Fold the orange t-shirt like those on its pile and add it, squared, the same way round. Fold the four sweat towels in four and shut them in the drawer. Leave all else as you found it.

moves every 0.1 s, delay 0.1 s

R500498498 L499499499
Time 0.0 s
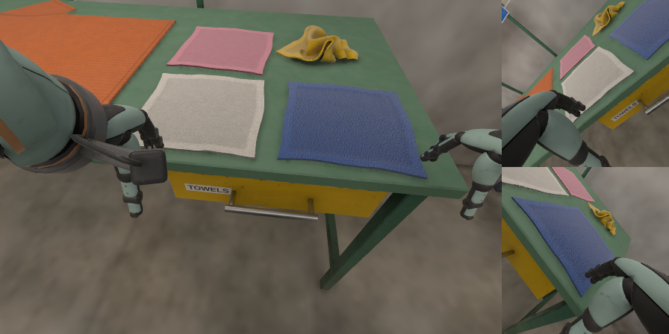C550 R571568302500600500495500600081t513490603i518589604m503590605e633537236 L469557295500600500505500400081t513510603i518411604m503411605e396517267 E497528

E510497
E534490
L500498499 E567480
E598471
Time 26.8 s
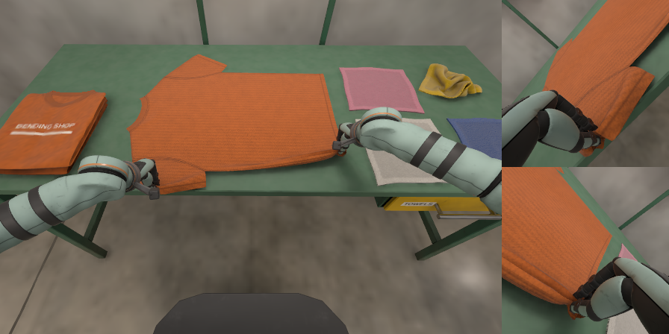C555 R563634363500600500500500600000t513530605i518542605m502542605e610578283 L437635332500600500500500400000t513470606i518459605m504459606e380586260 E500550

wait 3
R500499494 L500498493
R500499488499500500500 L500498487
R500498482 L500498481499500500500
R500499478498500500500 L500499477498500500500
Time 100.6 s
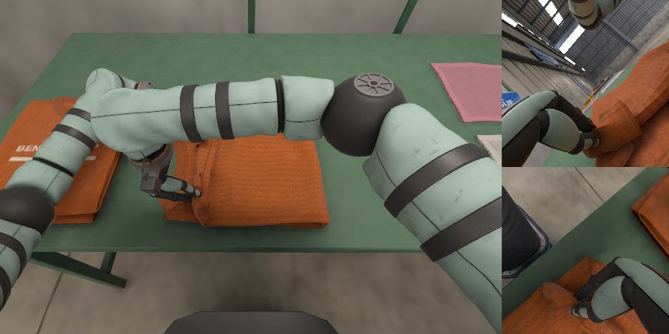C556 R471605302566575501425566499002t510528605i517540605m508544606e532549300 L471605352561579501421561499000t513471605i518459605m507458605e411587284 E500545

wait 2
R500499499
R499500499 L499500498
R499502499 L498502498
R498503499 L498503499
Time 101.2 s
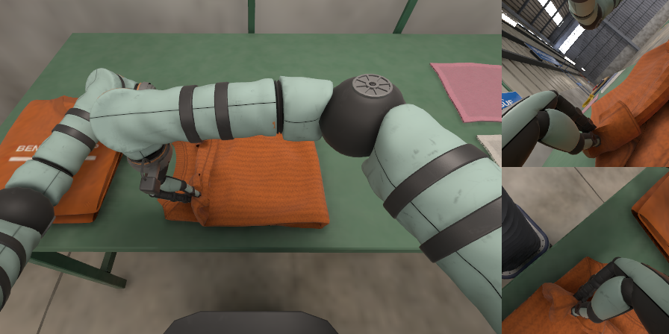C556 R471605302566575501425566499002t510528605i517540605m508544606e531549299 L470605352561579501421561499000t513471605i518459605m507458605e410587283 E500545

R498503499 L498503499
hold
hold
hold
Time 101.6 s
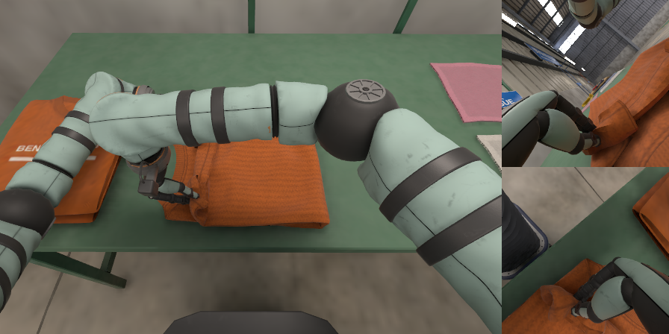C556 R470607302566575501425566499002t510528605i517540605m508544606e530550299 L469607352561579501421561499000t513471605i518459605m507458605e411587283 E500545

Rt507533484i498483490m497490494 Li498519490m497510495
Rt505522491i500494497m496496497 Lt502479491i499508496m497503497
Rt504501498i500512501m496511500 Lt501501498i500490500m497488500
Rt503484500i500527502m497521501 Lt500517499i500474501m497477500
Rt503480500i500525500m498519499 Lt501521500i500477500
Rt501480500i499520498m499516499 Lt500520500i500481499
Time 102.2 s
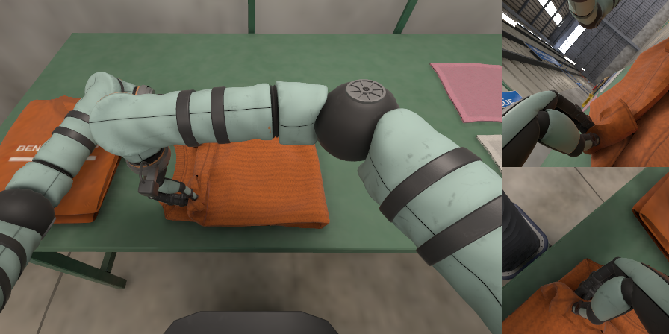C556 R470607302566575501425566499021t512524604i518556607m504558606e531550299 L469607352561579501421561499020t513476604i518445606m504443606e411587283 E500545

Rt500491500i500507499m499507499 Lt500509500i500492499m500493500
Rm500503500
hold
Rt500501500i500499500 Lt500499500
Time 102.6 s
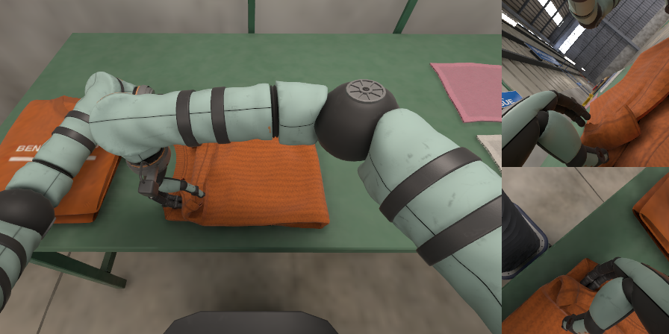C556 R470607302566575501425566499044t513511605i518567605m503568605e531550299 L469607352561579501421561499044t513489604i518432605m504433606e411587283 E500545

Rm500499500
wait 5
R501497499500500502500 L501497499500500502500
R502496498500500505500 L502496499500500504500
R503496498500500507500 L503495498500500506500
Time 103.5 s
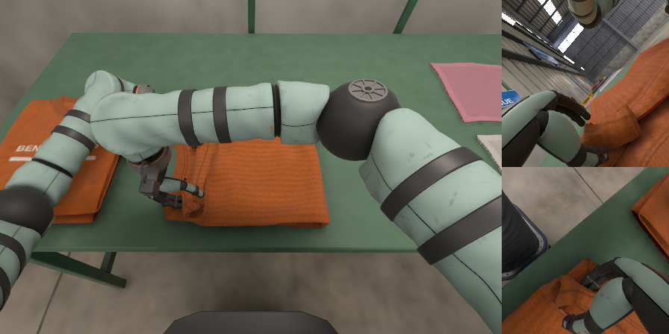C556 R470606302564577501423564499044t513511605i518567605m503568605e533551300 L470606352559581500419559499044t513489604i518432605m504432606e410586284 E500545

R504495498500500508500 L504494498500500507500
R504495498500500509500 L504495498500500508500
R504495498500500510500 L503495499500500509500
R505496498500500512500 L504496499500500510500
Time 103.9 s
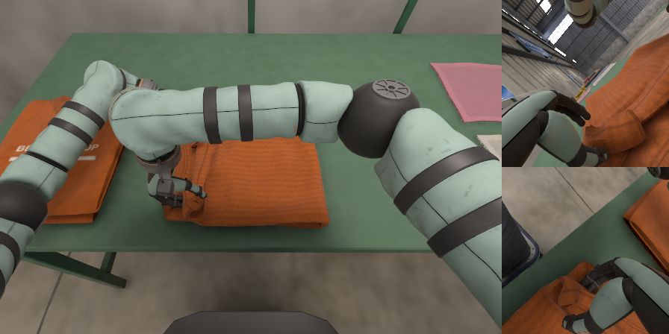C556 R471605302553585501415553499044t513511605i518567605m503568605e540553302 L470605352549587500413549499044t513489604i518432605m504432606e409583285 E500545

R505497498500500513500 L505496498500500510500
R506497499500500514500 L505497498500500511500
R506497499500500515500 L505497499501500513500
R506500499500501515500 L505499499501500514500
